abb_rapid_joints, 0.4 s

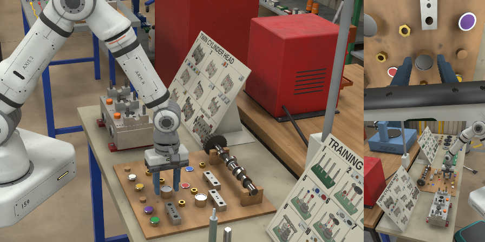R joints -26 30 121 0 29 69, 462 199 29, 0 0 -100, -68 -73 0, 44. Torso joints 491. Base. Camera 1042 -884 871, -40 80 -46, 89 46 2
MoveAbsJ [-26.3,30.4,120.5,0.3,28.9,68.9], vmax, fine, tool0;
g_MoveTo 44.2;
Set_torso [491.3];
Set_base [0.0,0.0,0.0];

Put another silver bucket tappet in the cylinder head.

MoveAbsJ [-26.3,30.5,120.5,0.4,28.9,68.9], vmax, fine, tool0;
g_MoveTo 0.2;
Set_base [0.3,0.0,0.0];
